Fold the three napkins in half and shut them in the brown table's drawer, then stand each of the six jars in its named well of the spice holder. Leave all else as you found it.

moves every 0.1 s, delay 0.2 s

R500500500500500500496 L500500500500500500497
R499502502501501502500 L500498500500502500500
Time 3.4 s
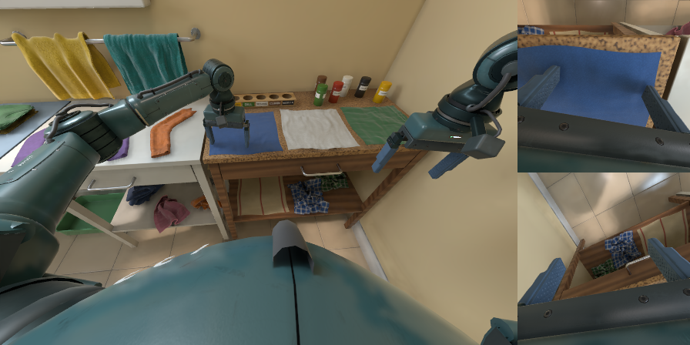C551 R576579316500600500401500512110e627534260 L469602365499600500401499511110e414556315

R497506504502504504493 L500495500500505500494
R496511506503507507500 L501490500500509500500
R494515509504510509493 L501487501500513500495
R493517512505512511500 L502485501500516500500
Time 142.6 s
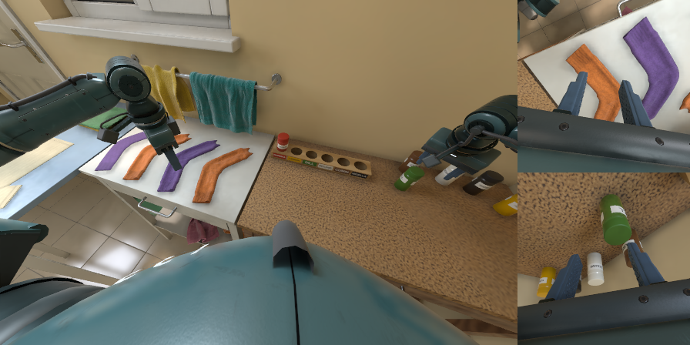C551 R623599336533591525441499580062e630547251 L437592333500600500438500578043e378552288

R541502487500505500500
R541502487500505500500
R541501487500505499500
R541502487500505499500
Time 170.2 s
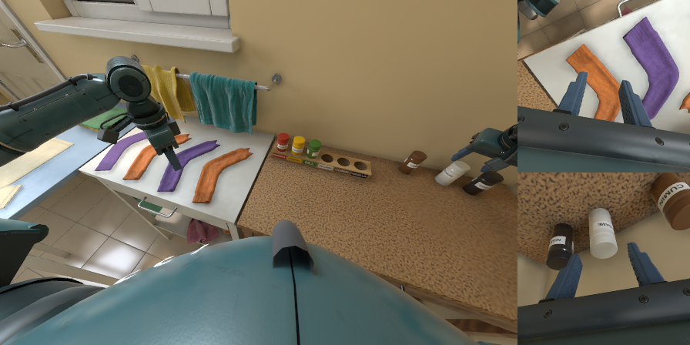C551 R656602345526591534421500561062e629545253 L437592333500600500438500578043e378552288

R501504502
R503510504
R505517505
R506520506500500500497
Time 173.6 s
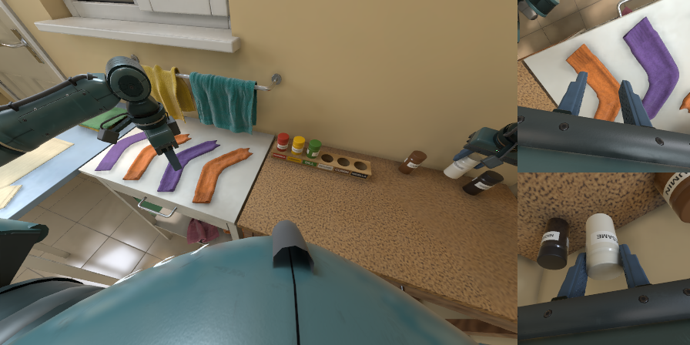C551 R659602349526591533421500562041e628546258 L437592333500600500438500578043e378552288

R468490497500507500500
R463498497499507500500
R457499498499508500500
R453499499500508500500
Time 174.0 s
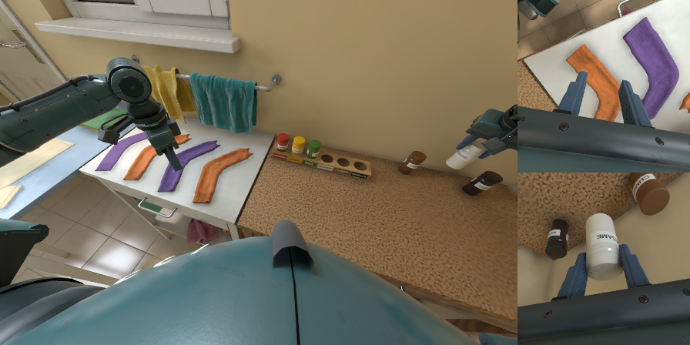C551 R648591348529590531428500569041e629542256 L437592333500600500438500578043e378552288

R452499500500508500500
R450499502500507500500
R450500505499507500500
R451500508499508500500
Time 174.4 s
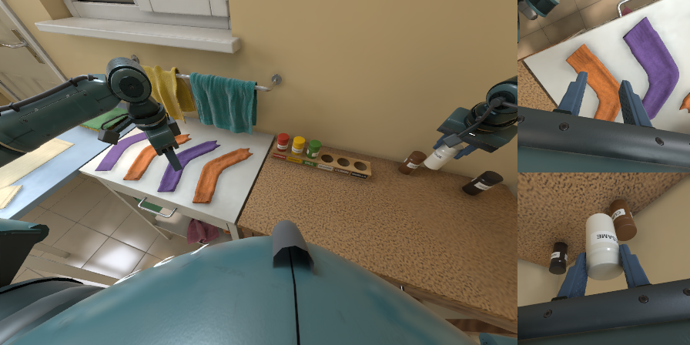C551 R628591347533590527436500577041e628542259 L437592333500600500438500578043e378552288

R454500510500508501500e486497530
R454500513500507501500
R454499516500507500500
R452499519500507500500
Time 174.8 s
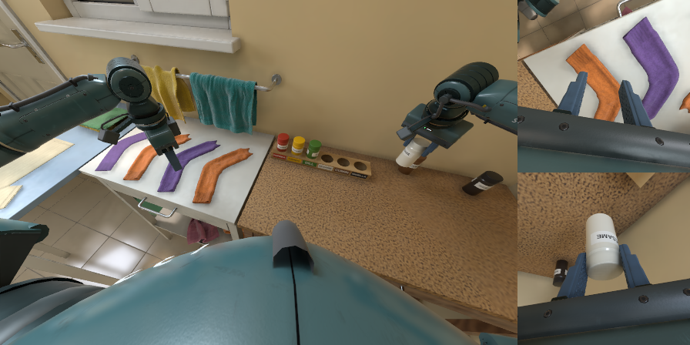C551 R608591350535591523445500584041e622542270 L437592333500600500438500578043e378552288

R451500520500507500500
R451501520500506500500
R453500520500506500500
R456500519500507500500
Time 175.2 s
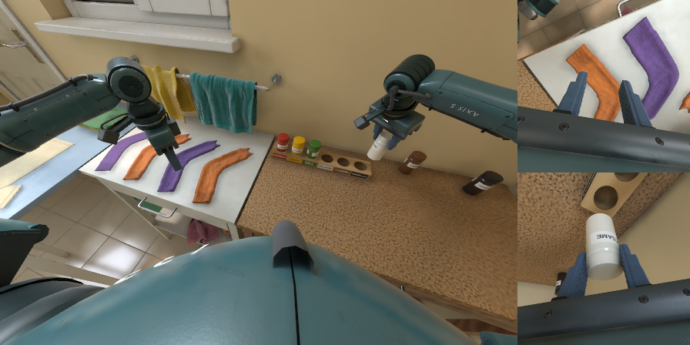C551 R587591357537591519454500589041e610542285 L437592333500600500438500578043e378552288

R461501517500507500500
R470502513501506500500
R477505510501506500500
R484516508500504500500
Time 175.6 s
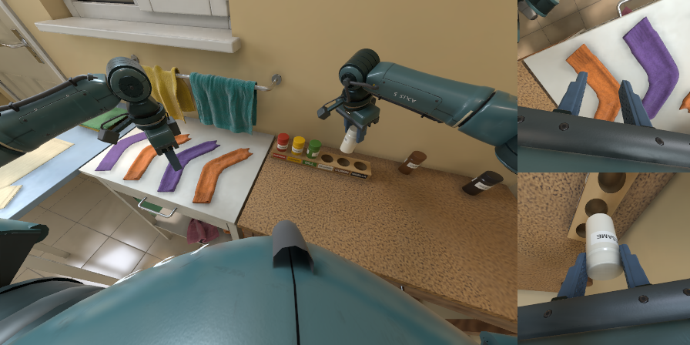C551 R568591364539591515464500593041e594542298 L437592333500600500438500578043e378552288

R490527506500502500500
R495528503500501500500
R498521501
R498512500
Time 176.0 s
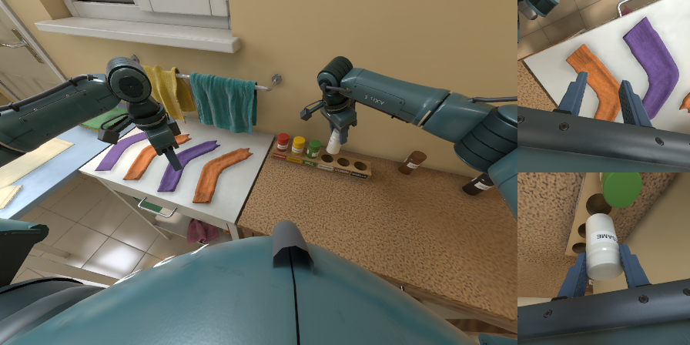C551 R561598368540591513469500595041e586545302 L437592333500600500438500578043e378552288

hold
hold
hold
hold
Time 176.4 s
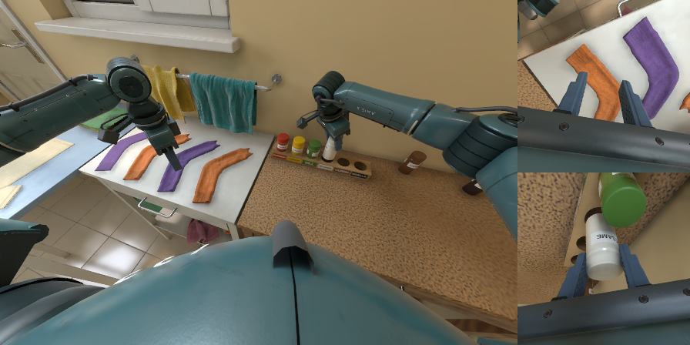C551 R560604368540591513470500595041e584548302 L437592333500600500438500578043e378552288

R501502500
R501504500
R501506499
R500506500
R500506500
R500505500
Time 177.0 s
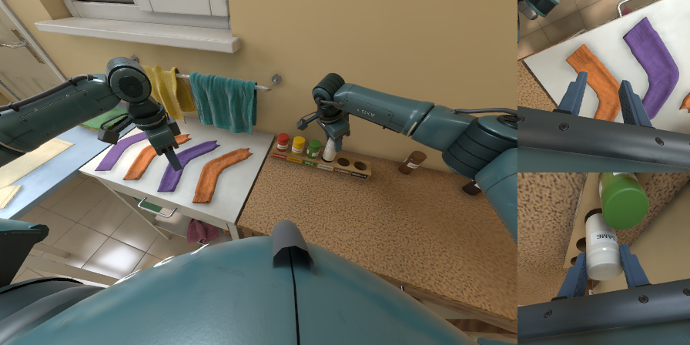C551 R560605368540591513470500595041e585549302 L437592333500600500438500578043e378552288

R500503500
hold
hold
hold
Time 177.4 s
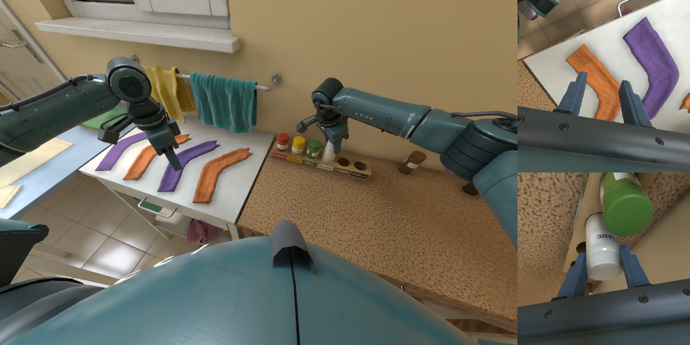C551 R560607368540591513470500595041e584550302 L437592333500600500438500578043e378552288

R500502500
R500504500
R500507500
R500508500
R500509499
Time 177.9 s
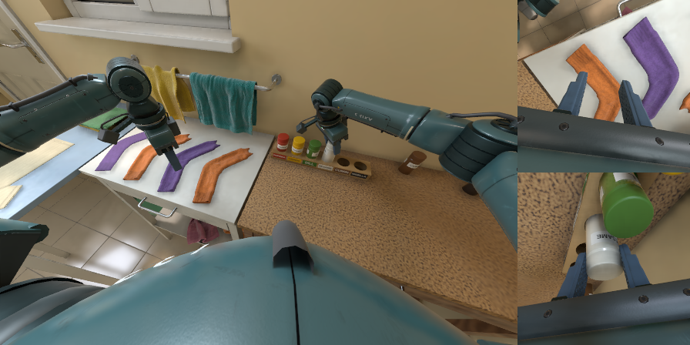C551 R560608368540591513470500595041e584550302 L437592333500600500438500578043e378552288

R500508500500501500500
R500506500
R500503500
R500501500
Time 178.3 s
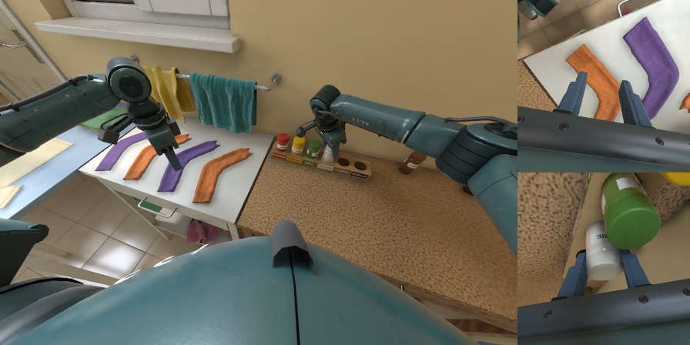C551 R560612368540591513470500595041e584552302 L437592333500600500438500578043e378552288

hold
hold
R500501500500500500512
hold
R500500500
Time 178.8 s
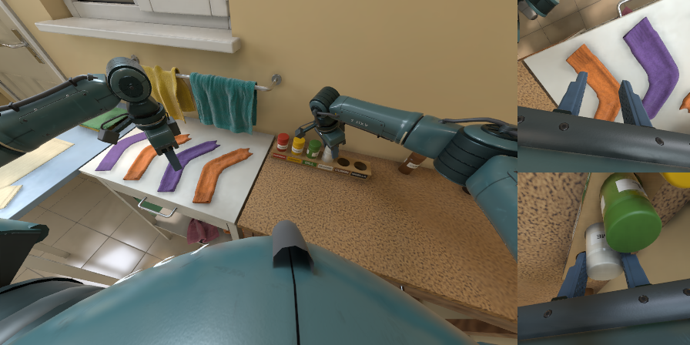C551 R560613368540591513470500596041e584552302 L437592333500600500438500578043e378552288

hold
hold
hold
R494489499
R489479498500499500500
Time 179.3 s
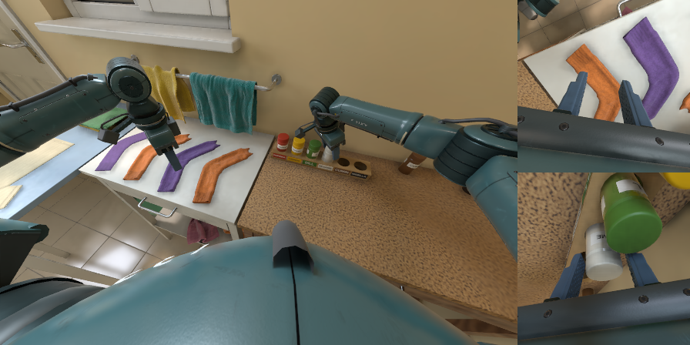C551 R560613368540591513470500596053e584552302 L437592333500600500438500578043e378552288

R488473496500498500500
R493476494500496500503
R506482491500493500500
R520490488500489500500
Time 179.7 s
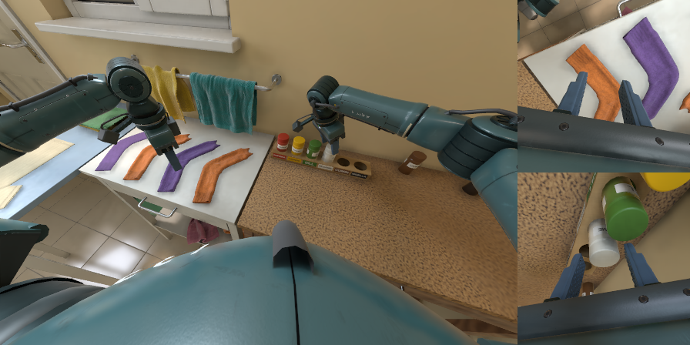C551 R556604367540591514469500595054e583549303 L437592333500600500438500578043e378552288

R534494485500487500500
R543495483500487500504
R549497481500487500500
R551498481499487500500
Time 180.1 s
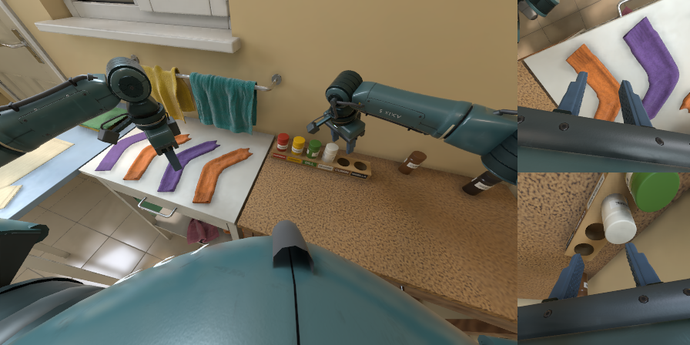C551 R566600361537591520453500589060e595546297 L437592333500600500438500578043e378552288

R549499482499488500500
R546499485500488500500
R543500489500488500500
R542501493500488500500
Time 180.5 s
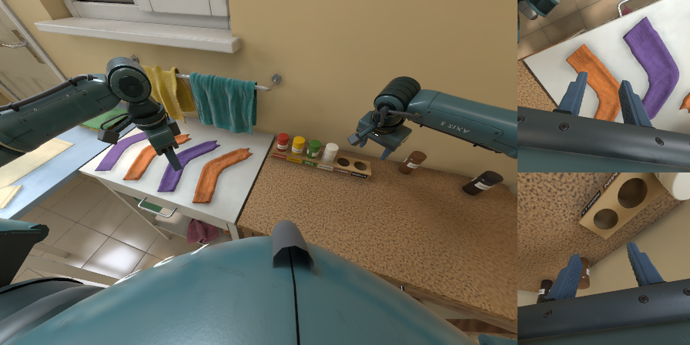C551 R587599354533591526438500578060e613544282 L437592333500600500438500578043e378552288

R541502497500488500500
R543503500500488500500
R543504504500488500500
R543504506500488500500
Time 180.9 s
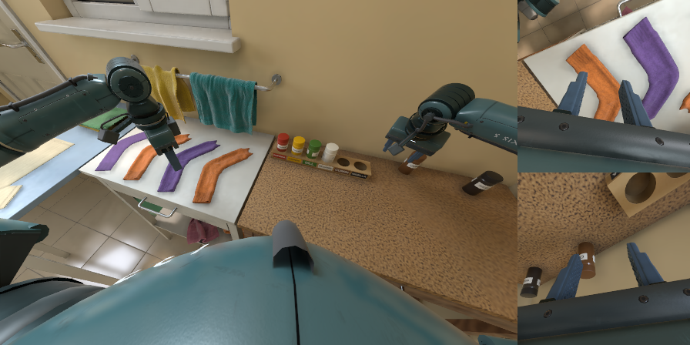C551 R605599352528591532425500566060e623544269 L437592333500600500438500578043e378552288

R540504508501488500500
R534504507501490500500
R525504506500493500500
R518503505500495500500
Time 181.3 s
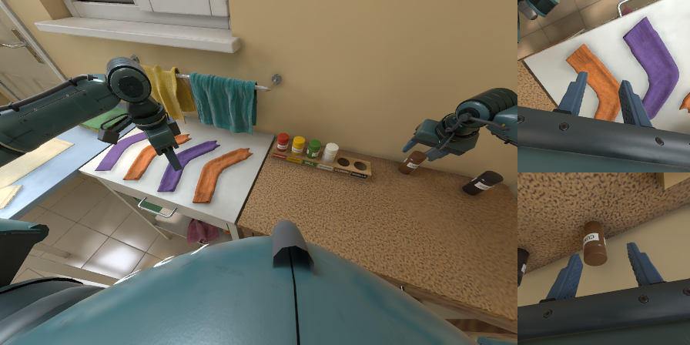C551 R623601355522591536414500552060e626545262 L437592333500600500438500578043e378552288

R509501503
R503500501
hold
hold
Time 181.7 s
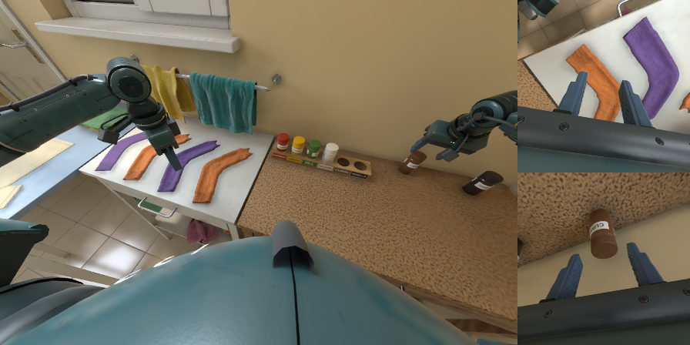C551 R629602357519591538411500546060e626545261 L437592333500600500438500578043e378552288

R500503501
R501507503
R503512505
R504515506
R504517506
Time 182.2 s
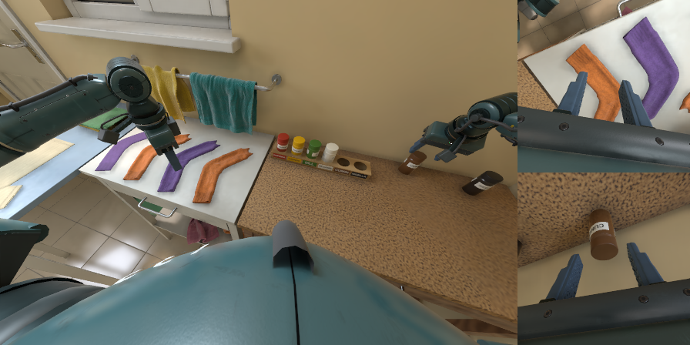C551 R630604357520591538411500547060e626546262 L437592333500600500438500578043e378552288

R504516507
R503514506
R503513505
R503509504
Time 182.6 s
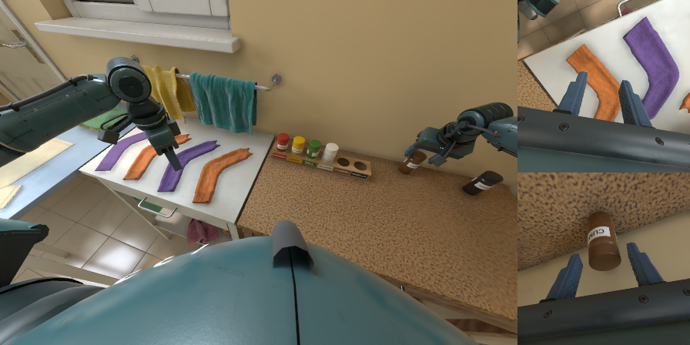C551 R631611360520591537411500546060e624548265 L437592333500600500438500578043e378552288

R502506503
R501503501
hold
R500500500
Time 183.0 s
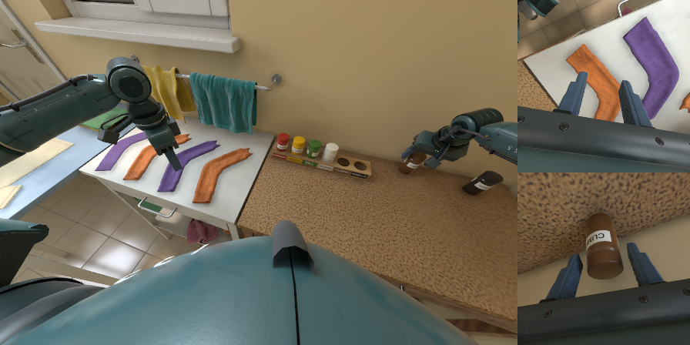C551 R632615362520591537411500547060e623550267 L437592333500600500438500578043e378552288

hold
R500500500500500500496
hold
R500500500500500500496
hold
R500500500500500500496
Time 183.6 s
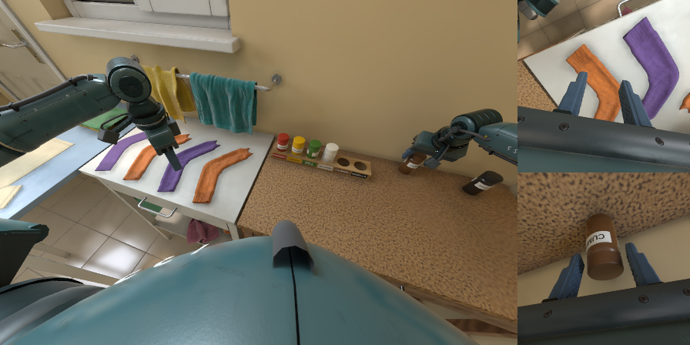C551 R632615362520591538411500546056e623550267 L437592333500600500438500578043e378552288

hold
R500500500500500500496
hold
R500500500500500500496
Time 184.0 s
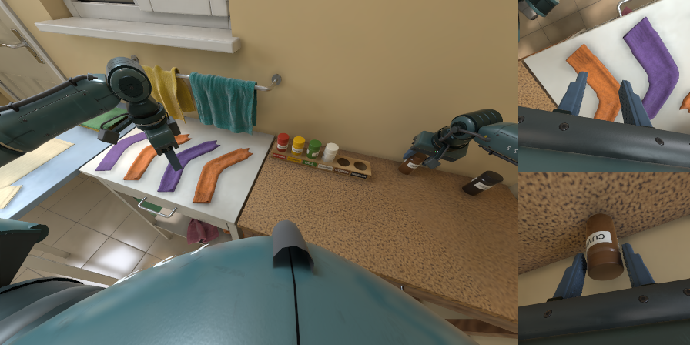C551 R632615362520591538411500546048e623550267 L437592333500600500438500578043e378552288

hold
R500500500500500500496
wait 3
R499491499
R497482498
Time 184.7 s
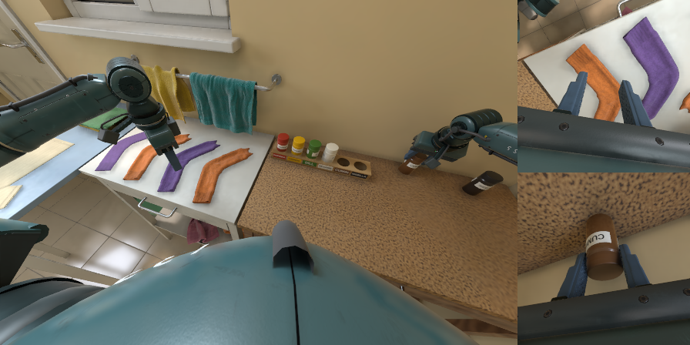C551 R632615362520591538411500546041e623550267 L437592333500600500438500578043e378552288

R490474498500504500500
R482473496500508500500
R472477496500511500500
R466484497500513500500
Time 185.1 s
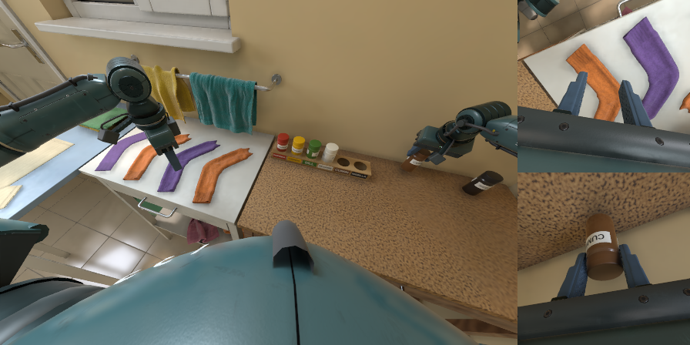C551 R631608361520591537412500548041e624548266 L437592333500600500438500578043e378552288

R463491498499514500500e493492515
R465495498499516500500e491493517
R465497497500517500500e490499517
R465498497500517500500e488502519
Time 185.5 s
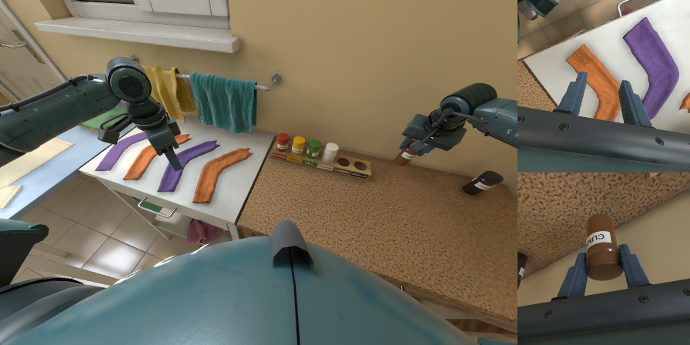C551 R617601359527591533423500563041e623544269 L437592333500600500438500578043e378552288

R465499498500516500500e486500521
R465499500500516500500
R464499502500516500500
R465498504499516500500
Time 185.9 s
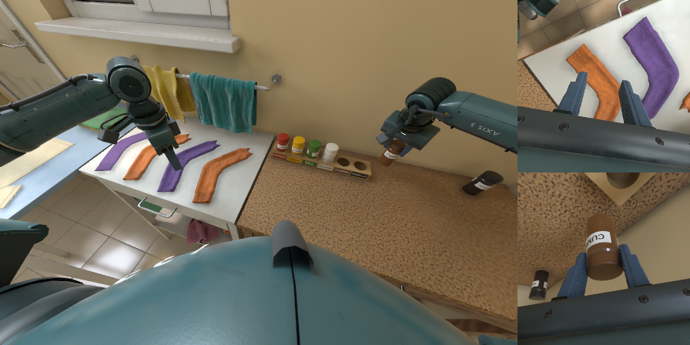C551 R603600358534591525440500580041e617544277 L437592333500600500438500578043e378552288

R465500507499514500500
R466502509500511500500
R468506509500508500500
R472508509500506500500
